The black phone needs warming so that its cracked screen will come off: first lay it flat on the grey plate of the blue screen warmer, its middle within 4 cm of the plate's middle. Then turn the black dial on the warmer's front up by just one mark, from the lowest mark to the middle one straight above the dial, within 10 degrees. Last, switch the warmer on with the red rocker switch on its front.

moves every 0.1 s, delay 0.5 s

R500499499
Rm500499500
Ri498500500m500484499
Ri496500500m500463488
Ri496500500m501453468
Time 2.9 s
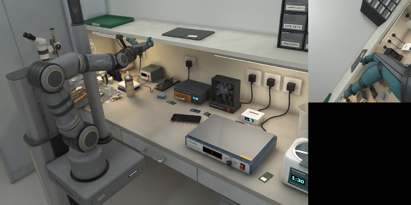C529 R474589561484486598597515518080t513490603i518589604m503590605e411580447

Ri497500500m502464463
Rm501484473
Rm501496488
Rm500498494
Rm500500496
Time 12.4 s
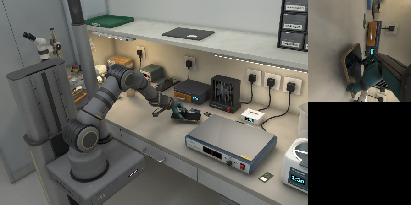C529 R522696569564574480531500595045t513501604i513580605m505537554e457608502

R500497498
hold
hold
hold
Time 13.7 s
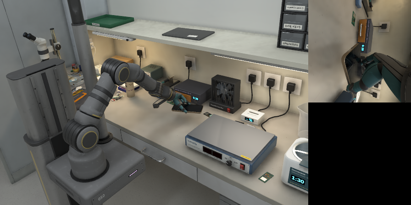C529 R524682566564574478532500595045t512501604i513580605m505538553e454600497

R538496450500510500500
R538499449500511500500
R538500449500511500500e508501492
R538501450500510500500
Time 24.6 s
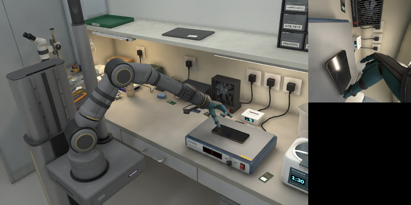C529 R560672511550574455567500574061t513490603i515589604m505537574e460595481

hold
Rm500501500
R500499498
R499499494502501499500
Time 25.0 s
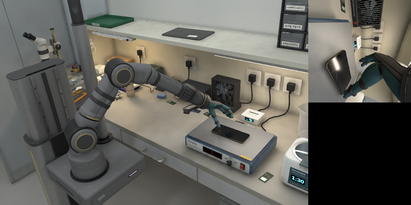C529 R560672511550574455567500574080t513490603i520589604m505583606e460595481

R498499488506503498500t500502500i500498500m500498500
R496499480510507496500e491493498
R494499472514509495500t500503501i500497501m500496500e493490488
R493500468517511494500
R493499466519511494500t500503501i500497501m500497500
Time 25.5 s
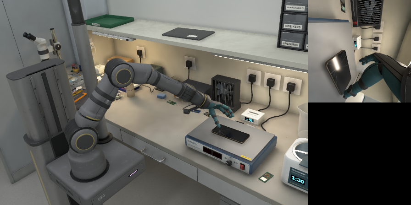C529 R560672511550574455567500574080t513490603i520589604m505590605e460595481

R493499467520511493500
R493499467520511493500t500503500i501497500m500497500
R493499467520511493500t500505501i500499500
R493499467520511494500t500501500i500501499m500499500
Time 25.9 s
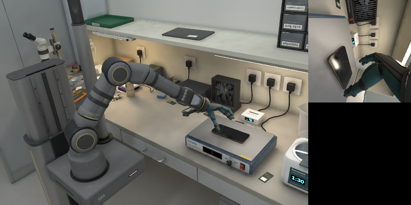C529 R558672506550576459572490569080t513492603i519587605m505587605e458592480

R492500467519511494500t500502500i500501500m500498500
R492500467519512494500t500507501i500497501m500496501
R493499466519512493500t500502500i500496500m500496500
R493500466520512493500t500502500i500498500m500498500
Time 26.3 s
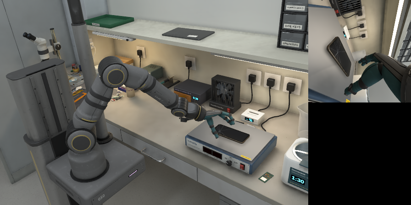C529 R555672494553579470579468553076t513495604i520583606m505584605e457589469

R493501467520511493500t500497499i500503499
R493503470520510494500t500502499i500498499m500496500
R494505473520508494500t500503500i500496500
R496508476521507494500t500505500i500495500m500495500
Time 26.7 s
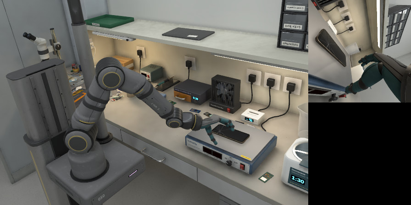C529 R552672483556580481581451532071t513499605i520583606m505581605e456588462

R497511479521505493500t500502500i500499500m500499500
R498513483522504493500t500506500i500497500m500498500
R498515486522502493500t500502500i500497500m500497500
R499517489522501493500t500504500i500495500m500496500
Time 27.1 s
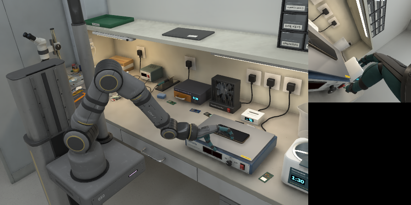C529 R549672472562578493578438507067t513500605i520581605m505579605e456588458

R500518492522500493500i500495500
R501520495522499493500t500504500i500498500
R502521497522498493500t499500500
R502522499522497493500t500504500i500495500m500496500
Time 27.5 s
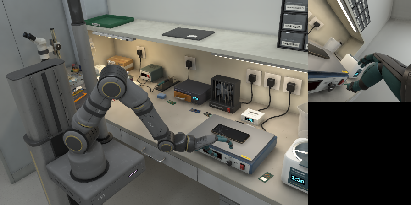C529 R548675465569572508572432485059t513504605i520577605m505575605e460591452

R503522501522496493500t500505500i500497500m500497500
R502521501520496493500t500500499i500499500m500499500
R502516501515497494500t500501500i500499500m500499500
R501510500509499496500t500507499i500495499m500495499
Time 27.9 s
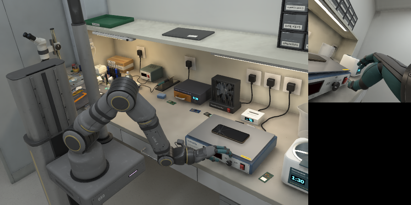C529 R548681463576560525565433466050t513508605i520571605m505571605e468600445

R500505500505499498500t500501500i500497500m500498500
Ri500499500
R500501499
hold
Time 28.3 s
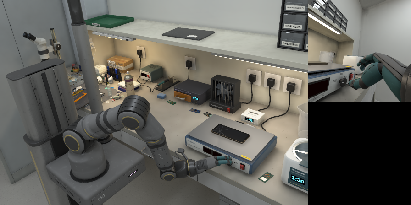C529 R549689464579543543561437451044t513512604i520569605m505568605e475613439

hold
hold
R502502503t500500501
R505506507500501500500
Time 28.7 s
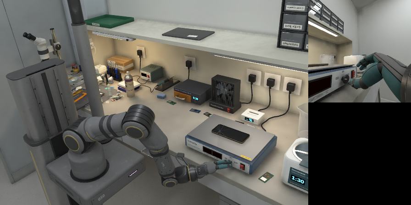C529 R550692464580536548559440446040t513514604i520566605m505566605e477619437

R509510513t500505500i500498500m500498500
R512512516t500502500
R512509516t500505499i500497500m500497500
R510505512501501500500t500500499i500499500m500499500
R505502507t500499500
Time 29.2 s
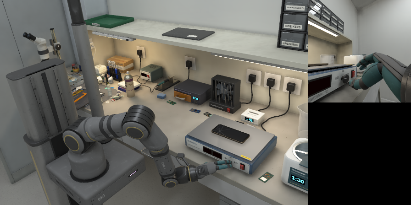C529 R550692464580536548559440447041t513512604i520566605m505566605e477619437

R502500502t500498500
hold
Rt500502500i500498500m500497500
Rt500508500i500492500m500492500
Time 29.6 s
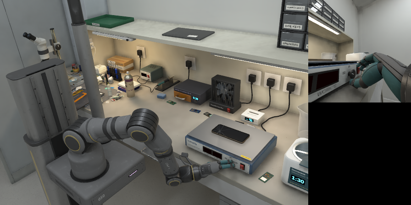C529 R554696469581536547559440446037t513515605i520564605m505564605e480624439

Rt500504500i500496500m500496500
Rt500506499m500498499
Rt500501500i500499500m500498500
Rt500503500i500496500m500496500
hold
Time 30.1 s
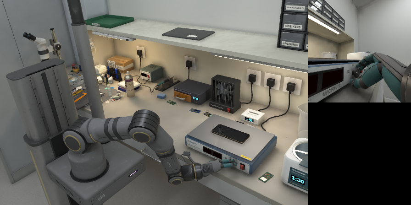C529 R556696471581536547558440445036t513515604i520564605m505563605e481626440

Rt500503500i500495500m500496500
Rt500502500i500499500m500499500
Rt500507498i500498499m500497499
Rt501513496i499495498m500495497
Rt501515496m500494497
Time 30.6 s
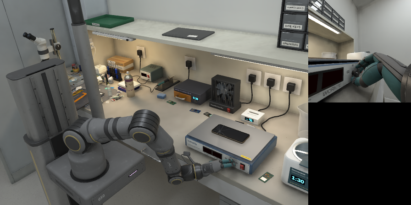C529 R556696471581536547558440445024t513521604i520558605m505557605e481626440

Rt501515496i499494499m500493498
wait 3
R500499499502500503500i500495498
R500499499505500506500
R500499498509500510500
R500498498512500514500
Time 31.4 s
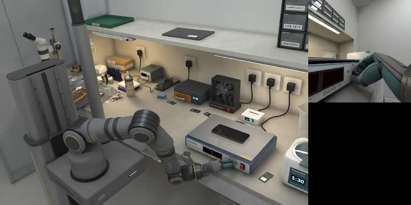C529 R556697471581536546558440445016t513524604i519552605m505553605e481626440

R500498498513499516500
R501498498514499516500
R501498498514500516500
R501498498514500516500
R501498498514500517500
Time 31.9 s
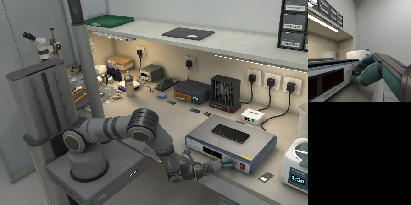C529 R556697471579538548562447442016t513524604i520552604m505553605e480624439

R501498497514500517500
R501499497514500517500
R501499497514500516500
R501499497514500516500
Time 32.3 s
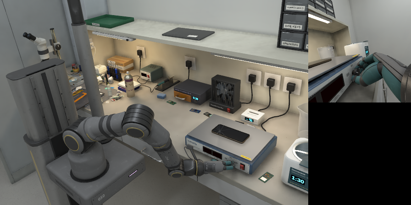C529 R556697471571543556570471435016t513524604i520552604m505553605e476618437

R501499497514500516500
R501499497514500516500
R501499497514500516500
R501499497514500516500
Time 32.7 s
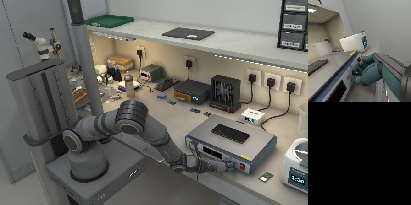C529 R556697471562546564573498432016t513524604i520552604m505553605e473612434

R501499497514499516500
R501499497511499513500
R501499497508500509500
R501499498505500505500
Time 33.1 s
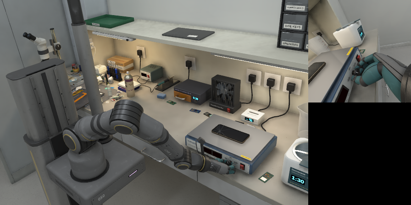C529 R556697471553544572571524434016t513524604i520552604m505553605e469610430

R501499498503500503500
hold
hold
hold
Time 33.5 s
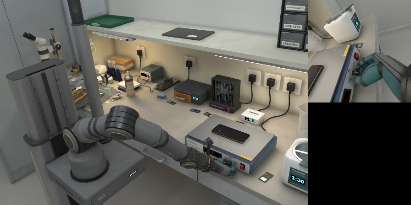C529 R556697471545540580564548440016t513524604i520552604m505553605e466612425

Rt501508498i499498500m500497499
Rt500501500i500499500m500499500
Rt500499500i500501500m500501500
Rt500499500i500502500m500502500
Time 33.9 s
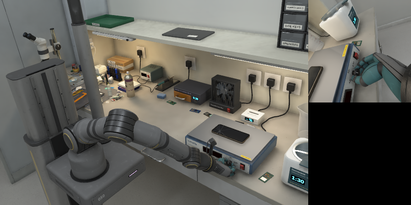C529 R556697471543538582562554443016t513524604i520552604m505553605e466613423

Rt500499500i500503500m500503500
Rt500498500i500503500m500503500
Rt501495500i500506500m500507500
Rt501494499i500506500
Rt500497500i500506501
hold
R498499497
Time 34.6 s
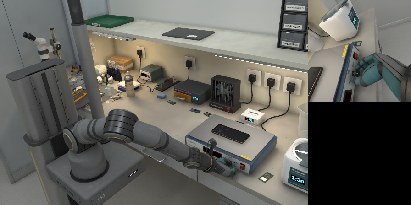C529 R556696471543538582562554443021t512521605i520554605m505555605e466613423

R494498494
R491495489497500499500t500502500i500499500
R490492484492498496500
R494491483487497494500
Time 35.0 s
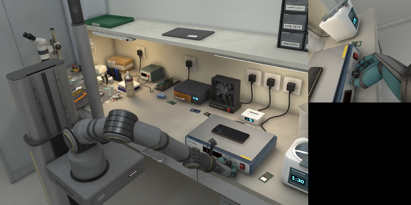C529 R556696471543538582562554443032t513516604i520560605m505561605e466613423

R500493485486497494500t500506499i500497499m500498499
R506496489487497495500t500502500i500497500m500498500
R509498491488498495500t500504500i500495500m500496500
R510499492488498495500t500503500i500496500
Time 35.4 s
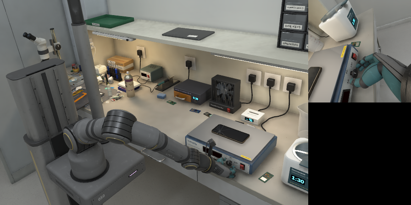C529 R554696469543539582562553442033t513516605i520562606m505562605e464612422

R510499492489498495500t500504500i500495500m500496500
R509499492490498496500t500504500i500495500m500496500
R508499493492499496500m500496500
R506499496494499497500t500503500m500496500
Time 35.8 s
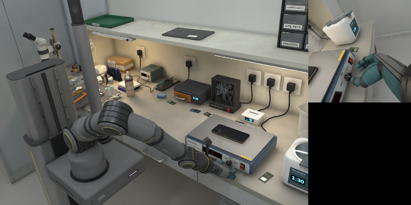C529 R554694464543549576567539437027t513520604i520559605m505561604e463607426

R503500498t500501500m501500500
R501500498t500506498i499496499m500498499
R500500499499500500500t499500500i500499500m500500501
Rt500505498i500497499m500497499
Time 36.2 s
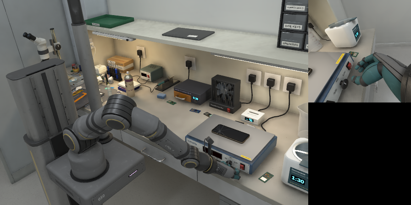C529 R557694461544557570570527434018t513524604i520554605m505556605e465605431

Rt501509497i499495498m500495498
Rt500499501i500501500m500499500
Rt500502500i500499500m500499500
R501499501t500506498i500498499m500497499
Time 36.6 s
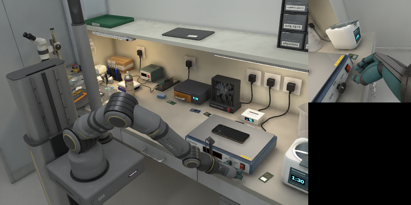C529 R559694459544560567572521434013t513527604i520551605m505554605e466605432

R503499504t500496501i501503501m500501501
R505500507
R506500508
R506500507
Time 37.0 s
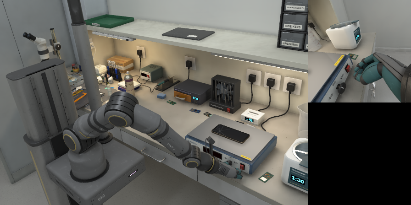C529 R559694459544560566572521433003t513533602i519547604m505550604e466605433

R505499506
R503499504
R502499503
Ri500501500
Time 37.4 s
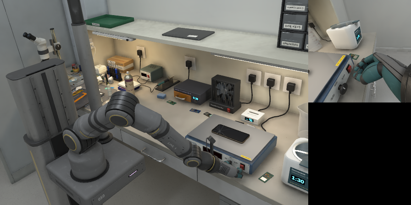C529 R560694461544560566572521433007t513530603i520550605m505550605e467605434

hold
hold
R498498498500499500500
R494497494t500497500i500505501m500504500
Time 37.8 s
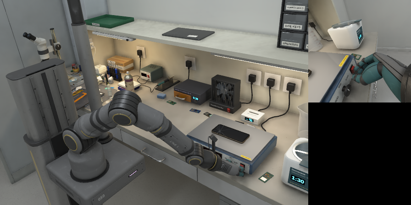C529 R562694463544560566571521433011t513527604i520551605m505551605e469605436

R488493486t500492500i500510500m500508500
R483489479t500497500i500503500m500503500
R481483476499500500500t500494500i500505500m500506500
R481476477498500499500t500497500i500501500m500502500
R482469480496499499500t500492500i500507500m500508500
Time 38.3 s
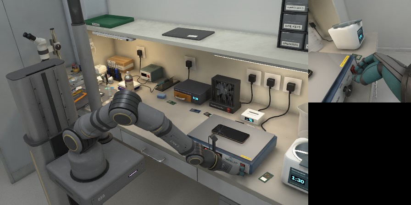C529 R562694463544560566572521433011t513527604i520551605m505551605e469605436

R484464482495499499500t500498500i500502500m500502500
R486461483494499500500t500494500i500506500m500506500
R487460484494499500500t500498500i500502500m500502500
R487462485494499500500t500493500i500507500m500507500
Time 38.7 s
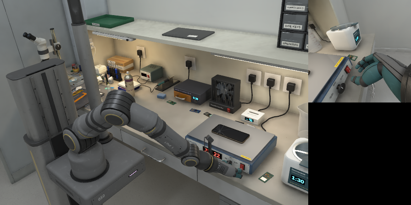C529 R557691457544561566572520434022t513522604i520557605m505557605e463602432

R488466487495499500500t500489500i500511500m500511500
R491475490496499500500t500484500i500516500m500515500
R495484493t500482500i500517500m500517500
R498491496t500484499i500514499m500516500
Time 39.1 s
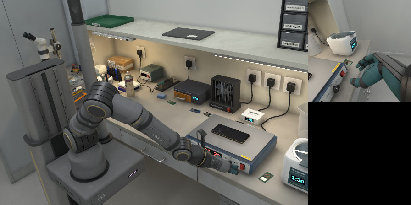C529 R550679451544564563572516433033t513517604i520562605m505563605e452593431

R499495498i500508499
Ri500504499
hold
hold
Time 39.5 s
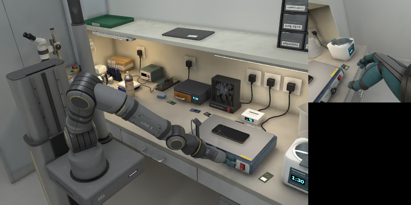C529 R546667446543568558573511433056t513506605i520574606m505574606e442587433

hold
hold
hold
hold
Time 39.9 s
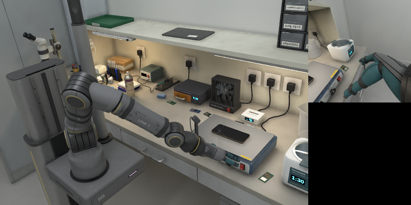C529 R545664445543569558573511433080t513490603i520588605m506590606e440587433

R500500500
hold
hold
hold
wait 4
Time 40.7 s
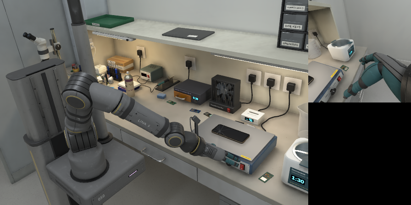C529 R545664445543569558573511433080t512490603i520589604m506590606e440587433

hold
hold
hold
hold
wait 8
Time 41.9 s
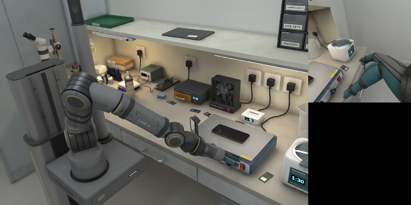C529 R545664445543569558573511433080t512490603i520589604m506590606e440587433

done
